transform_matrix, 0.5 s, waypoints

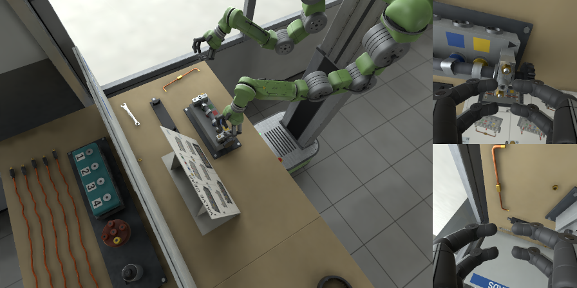R 523 -379 200, 65 -18 -74, -12 94 -33, 18, tips 19 -17 130, 18 17 131, -18 17 131, -18 -17 131. L 613 46 138, 34 5 -94, -17 99 0, 17, tips 19 17 131, 18 -17 131, -18 -16 130, -18 16 131. Base. Camera 961 501 1119, -25 -38 -89, -86 50 3
right matrix: -0.754 -0.118 0.646 0.523 -0.301 0.937 -0.180 -0.379 -0.584 -0.330 -0.742 0.200; gripper: 0.018; thumb: 0.019 -0.017 0.130; index: 0.018 0.017 0.131; middle: -0.018 0.017 0.131; ring: -0.018 -0.017 0.131
left matrix: -0.926 -0.167 0.339 0.613 -0.158 0.986 0.055 0.046 -0.343 -0.003 -0.939 0.138; gripper: 0.017; thumb: 0.019 0.017 0.131; index: 0.018 -0.017 0.131; middle: -0.018 -0.016 0.130; ring: -0.018 0.016 0.131
base: 0.000 0.000 0.000

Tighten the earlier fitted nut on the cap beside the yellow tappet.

right matrix: -0.754 -0.118 0.646 0.523 -0.301 0.936 -0.180 -0.379 -0.584 -0.330 -0.742 0.200; thumb: 0.019 -0.016 0.130; index: 0.018 0.017 0.130; middle: -0.018 0.017 0.130; ring: -0.018 -0.017 0.130
left matrix: -0.862 -0.399 0.314 0.603 -0.375 0.917 0.137 0.050 -0.343 0.001 -0.939 0.130; gripper: 0.018; thumb: 0.019 0.016 0.131; index: 0.018 -0.018 0.131
